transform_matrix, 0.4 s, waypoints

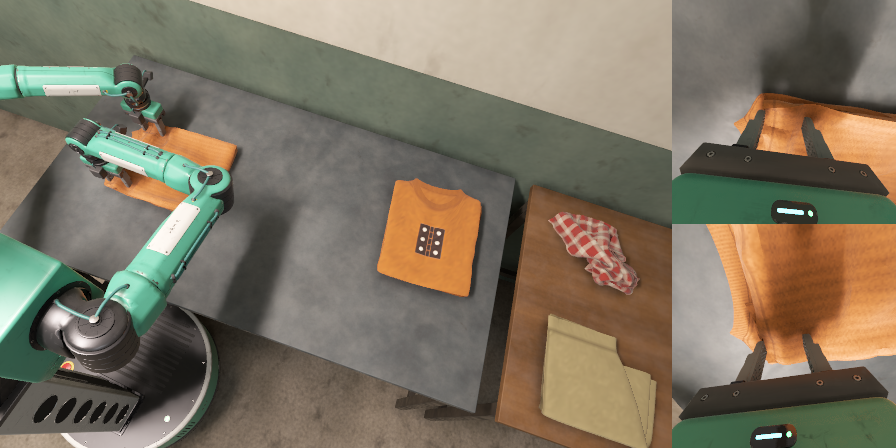R 466 141 24, 0 -3 -100, 9 -100 3, 52. L 669 157 23, 0 -3 -100, 8 -100 3, 52. Base. Camera 86 -634 1175, 42 10 -90, 40 -91 8
right matrix: 0.996 0.089 0.001 0.466 0.089 -0.996 -0.027 0.141 -0.001 0.027 -1.000 0.024; gripper: 0.052
left matrix: 0.997 0.082 0.003 0.669 0.082 -0.996 -0.033 0.157 0.001 0.033 -0.999 0.023; gripper: 0.052
base: 0.000 0.000 0.000

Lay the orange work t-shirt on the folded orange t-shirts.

right matrix: 0.996 0.089 0.005 0.465 0.089 -0.993 -0.081 0.155 -0.003 0.081 -0.997 0.032; gripper: 0.075
left matrix: 0.997 0.082 0.007 0.668 0.082 -0.993 -0.087 0.171 -0.001 0.088 -0.996 0.031; gripper: 0.075
